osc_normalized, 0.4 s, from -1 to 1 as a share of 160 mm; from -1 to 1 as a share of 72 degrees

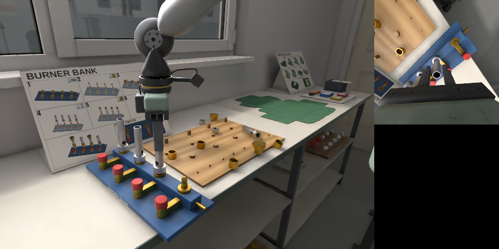R 537 -306 132, 0 0 -100, 27 96 0, 29. Base. Camera 655 156 358, -35 -86 -36, -93 37 1

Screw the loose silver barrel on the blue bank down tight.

[-0.002, -0.002, 0.004, -0.003, -0.002, 0.718, 0.47, 0.000, 0.000, 0.000]
